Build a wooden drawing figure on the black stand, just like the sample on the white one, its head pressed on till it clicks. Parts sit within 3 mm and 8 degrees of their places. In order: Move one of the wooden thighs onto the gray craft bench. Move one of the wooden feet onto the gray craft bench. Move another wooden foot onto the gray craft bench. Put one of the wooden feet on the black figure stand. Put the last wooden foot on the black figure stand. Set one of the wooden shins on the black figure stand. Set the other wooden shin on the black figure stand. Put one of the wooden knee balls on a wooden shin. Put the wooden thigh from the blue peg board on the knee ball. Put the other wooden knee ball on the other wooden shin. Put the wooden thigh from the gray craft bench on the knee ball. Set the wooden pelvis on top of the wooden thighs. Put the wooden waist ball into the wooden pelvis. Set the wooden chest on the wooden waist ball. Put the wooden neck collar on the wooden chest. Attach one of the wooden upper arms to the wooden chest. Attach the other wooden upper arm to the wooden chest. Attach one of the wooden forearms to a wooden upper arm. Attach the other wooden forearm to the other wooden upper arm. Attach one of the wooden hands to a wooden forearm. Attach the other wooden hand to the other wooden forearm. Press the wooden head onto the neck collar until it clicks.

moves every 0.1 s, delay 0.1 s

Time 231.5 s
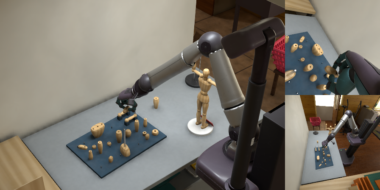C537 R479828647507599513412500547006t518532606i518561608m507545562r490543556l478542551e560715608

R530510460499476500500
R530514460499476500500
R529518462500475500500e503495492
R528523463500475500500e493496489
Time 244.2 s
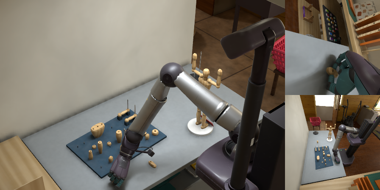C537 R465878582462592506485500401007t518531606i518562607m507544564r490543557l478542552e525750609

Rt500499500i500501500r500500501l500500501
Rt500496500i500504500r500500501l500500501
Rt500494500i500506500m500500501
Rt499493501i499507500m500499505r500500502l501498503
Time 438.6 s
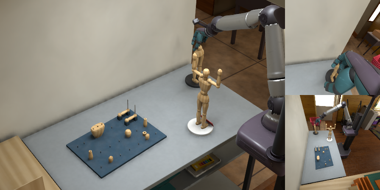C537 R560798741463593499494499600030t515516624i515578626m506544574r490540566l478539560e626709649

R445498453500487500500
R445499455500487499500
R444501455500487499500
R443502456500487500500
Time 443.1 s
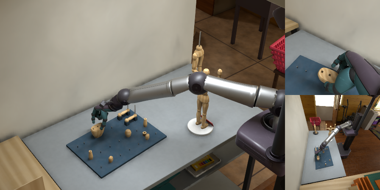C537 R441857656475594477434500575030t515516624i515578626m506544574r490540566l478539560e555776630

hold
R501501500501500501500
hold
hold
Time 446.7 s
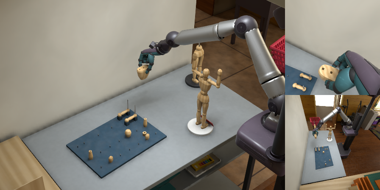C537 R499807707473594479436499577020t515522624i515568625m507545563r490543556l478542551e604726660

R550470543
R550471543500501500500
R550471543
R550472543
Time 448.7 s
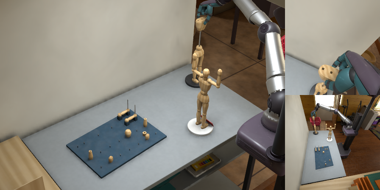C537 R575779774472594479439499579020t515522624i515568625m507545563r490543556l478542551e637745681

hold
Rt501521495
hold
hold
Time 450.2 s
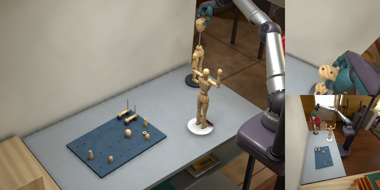C537 R575779774472594480439499579020t515522624i515568625m507545563r490543556l478542551e637745681

R499504499
R500505498
R501505498
R501505498
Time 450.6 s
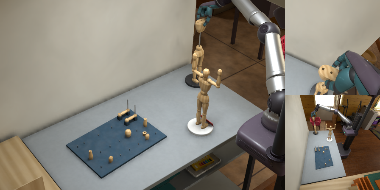C537 R575781774473594479439500579020t515522624i515568625m507545563r490543556l478542551e637746682

R500505498
R500504499
hold
hold
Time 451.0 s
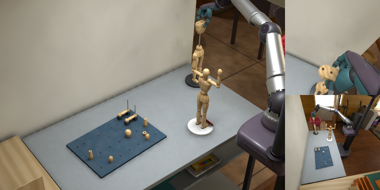C537 R575783774472594479439500579020t515522624i515568625m507545563r490543556l478542551e638745682

R500500498
hold
hold
hold
R501506498
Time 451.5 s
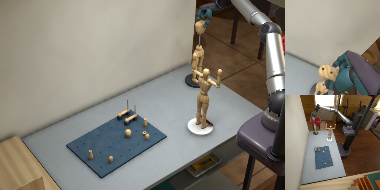C537 R575783774472594479439500579020t515522624i515568625m507545563r490543556l478542551e638745682

R501515498
R501526498
R500534499
R500539499e511512505
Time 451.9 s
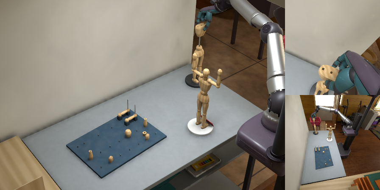C537 R575789774473594479439500579020t515522624i515568625m507545563r490543556l478542551e640746682

R500539499e511514505
R500533498
R500525498
R500514498
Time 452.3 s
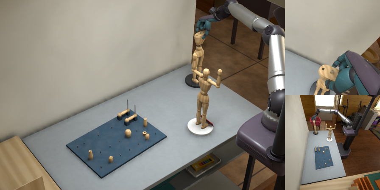C537 R575801774472594479439500579020t514522624i515568625m507545563r490543556l478542551e643749683

hold
hold
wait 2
R500499499
hold
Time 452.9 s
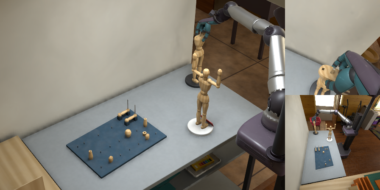C537 R575804774472594479439500579020t514522624i515568625m507545563r490543556l478542551e644751684

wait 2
Rt502522494i503481495
Rt501513497i502489497
Rt500502500i500498500
R500498498t500498500i500501500
R500497498t500496500i500503500
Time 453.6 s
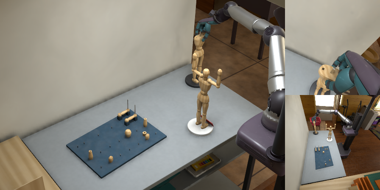C537 R575804774472594479439500579021t514521624i515570625m507545563r490543556l478542551e644751684

R500494498t500494500i500507500m500500502r500499501l500499501
R500485498500501500500i500507500m500499506r500499502l500500503
R496473493500502500500t500499500i500504500m500498507r500498506l500499504
R489461481501506499500t501501500m500499507r500499504l501497504
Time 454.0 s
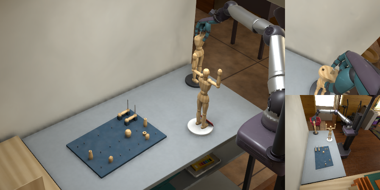C537 R575802774472594479439500580030t514516624i515576626m507544565r490542557l478541552e644750684

R480456466501510499500m500500505r500499507l501498504
R472461452502514498500m500501504r500499505l501499504
R467470443501517498500r500499503
R464480439501518497500r500500502
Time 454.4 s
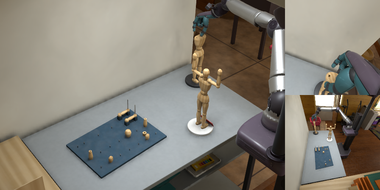C537 R569790766472594482447500585029t515516624i515577626m507543573r490540564l479539558e645735676

R462487437501518497500
R462493437501517497500
R462497436501517497500
R462501437501518497500e458468448
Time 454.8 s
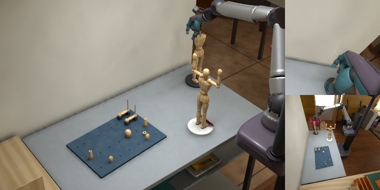C537 R556785746472595489466500594029t515516624i515577626m507544574r490540566l479539559e636715659

R462504437501518497500
R462508437501518498500
R462511438500518498500
R462514438500518497500
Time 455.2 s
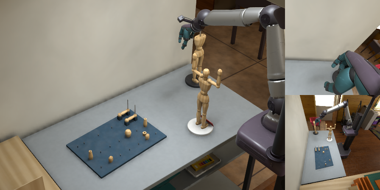C537 R543786725474596496485500599029t515516624i515577626m507544574r490540566l479539559e622705642

R463517439500518497500
R463520440500518497500
R464524441500517497500
R464528443500517497500e460513487
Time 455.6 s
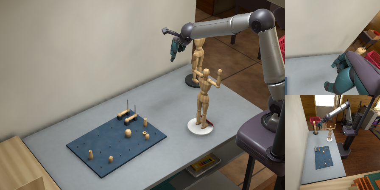C537 R530792706476597501505500600029t515516624i515577626m507544574r490540566l479539559e609704630

R465532444500517497500
R466535446499518497500
R468539447499517498500
R470543450499516498500
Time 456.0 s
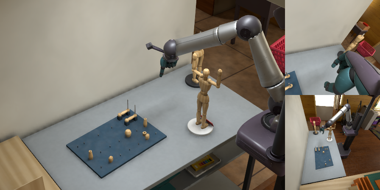C537 R518802687480598505525500597029t515516624i515577626m507544574r490540566l479539559e595709626

R472547453499513498500
R474551456
R476554460500504499500
R479558464e464537492
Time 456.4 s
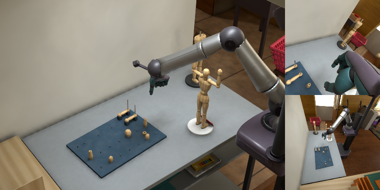C537 R508817671484598507540500592029t515516624i515577626m507544574r490540566l479539559e580719622

R482562469
R485565474
R488567479
R492568485
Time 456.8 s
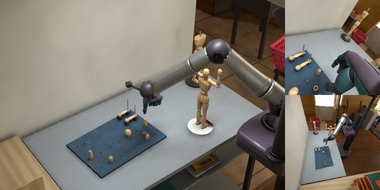C537 R501838660485599508541499591029t515516624i515577626m507544574r490540566l479539559e568732619

R495563490
R498553495
R500537498
R501521499
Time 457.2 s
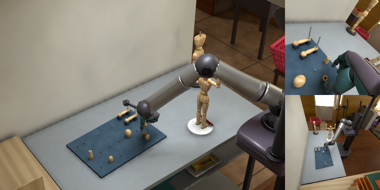C537 R498859656485599508541499591029t515516624i515577626m507544574r490540566l479539559e559746617

hold
hold
hold
hold
hold
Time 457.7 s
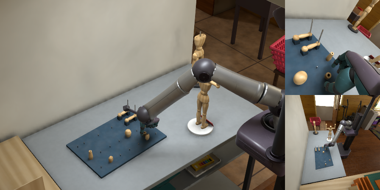C537 R498865656484598508541500591029t515516624i515577626m507544574r490540566l479539559e558750617

R502499501
hold
hold
R502498501
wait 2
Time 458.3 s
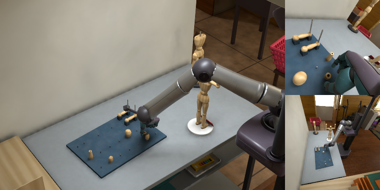C537 R498865657484598508541500591029t515516624i515577626m507544574r490540566l479539559e558750617

R501499500
R501500500t500504500i500496500
R501504500t500505500i500494500e499505505
R501510500499500501500t500505500i500494500e498508505
R501514500t500504500i500494500
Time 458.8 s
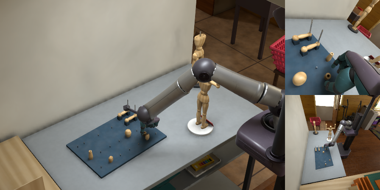C537 R498865657484598508541500591025t515519624i515574626m507544574r490540566l479539559e558750617

R501516499t500504500
R501511499500500500500t500504500i500497500
Ri501495499
Ri500499500
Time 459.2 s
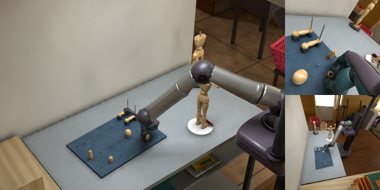C537 R498870657484598507541501591017t515524624i515568626m507544574r490540566l479539559e557753618

hold
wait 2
Rt500505500i501494500
hold
Rt499505500i500494500
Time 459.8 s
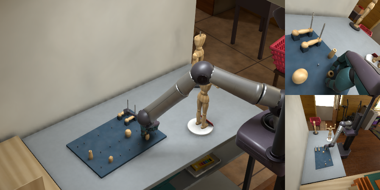C537 R498870657484598507541500591013t515527624i515566626m507544574r490540566l479539559e556754618

Rt500504500i500494500
Rt500500499i500497500
Rt501505499i501494498r500500499
Rt501511497i502490496m500500497r500500497l500500498
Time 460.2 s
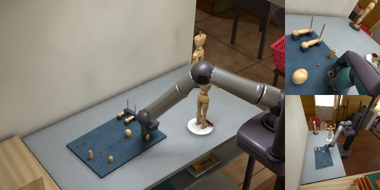C537 R498870657484598507541500591007t515530625i515561626m507544574r490540566l479539559e557754618

Rt501516496i502487495l501500497
Rm500500497r500500497
Ri502486495m500500497r500500497l501501497
Rm500500497r500500497
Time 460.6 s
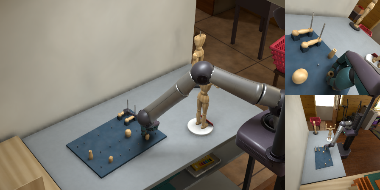C537 R498870657484598507541500591006t515531624i516559625m507544571r490540563l479539557e556754618

Rt502515495m500500497r500500497l500500498
R501495500m500500497r500500497l500500498
R501485500
R502470501500499500500m500500497r500501498l500501498
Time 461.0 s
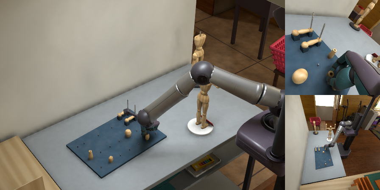C537 R498870657484598507541500591005t515531624i516559625m507544567r490540559l479540554e557754618

R503453503500497500500
R505440506500494500500m500500497r499501498
R508432510500492500500e528449507
R511430514500491500500m500501498r499501499l500501499e533448510
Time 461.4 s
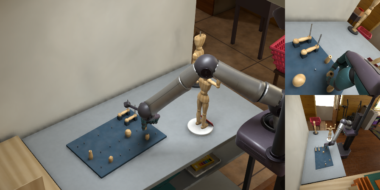C537 R499857657484598506539500592006t515531624i516559625m507544564r490541557l479541552e561744618

R515431520500491500500
R518433525500491500500
R521436530500490500500r500501499
R523439534500490500500
